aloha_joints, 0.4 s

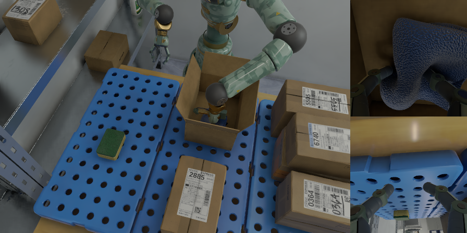R joints 58 15 -78 112 35 -80 -46, 352 98 93, 37 37 -85, -70 71 0, 30, tips 0 -21 97, 0 20 97. L joints 100 82 -122 90 87 -65 54, 332 442 65, -2 7 -100, -71 -70 -3, 30, tips 0 19 96, 0 -21 97. Torso joints 343. Camera 689 795 855, -28 -48 -83, -87 50 0
[1.753, 1.422, -2.122, 1.565, 1.518, -1.134, 0.946, 0.36, 0.000, 0.019, 0.096, 0.000, -0.021, 0.097, 1.008, 0.266, -1.362, 1.956, 0.604, -1.399, -0.810, 0.36, 0.000, -0.021, 0.097, 0.000, 0.020, 0.097, 0.343]

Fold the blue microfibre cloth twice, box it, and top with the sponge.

[1.772, 1.431, -2.105, 1.565, 1.518, -1.167, 0.937, 0.47, 0.000, 0.026, 0.097, 0.000, -0.022, 0.097, 1.008, 0.267, -1.362, 1.958, 0.604, -1.400, -0.809, 0.36, 0.000, -0.021, 0.097, 0.000, 0.020, 0.097, 0.343]
